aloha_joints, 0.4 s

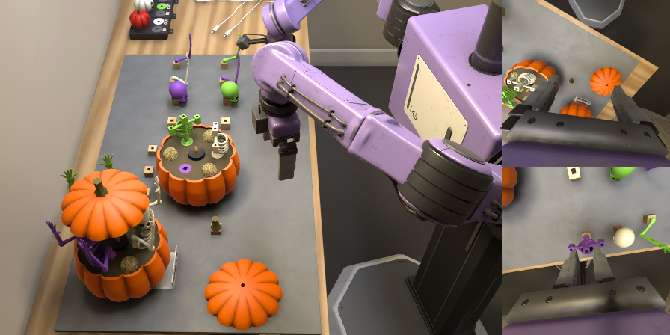R joints 98 101 78 139 -59 -108 -92, 324 -353 143, 0 0 -100, -27 -96 0, 27. L joints 128 14 72 96 97 96 -136, 424 -24 292, 0 0 -100, 0 100 0, 94. Torso joints 773. Base. Camera 638 666 1100, -15 -63 -76, -97 25 -2
[2.233, 0.239, 1.254, 1.670, 1.695, 1.683, -2.380, 1.00, 1.718, 1.770, 1.367, 2.432, -1.032, -1.888, -1.603, 0.29, 0.773, 0.000, 0.000, 0.000]

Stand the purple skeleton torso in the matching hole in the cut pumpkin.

[2.234, 0.238, 1.254, 1.669, 1.695, 1.683, -2.380, 1.00, 1.708, 1.773, 1.347, 2.435, -1.065, -1.862, -1.614, 0.29, 0.773, 0.000, 0.000, 0.000]
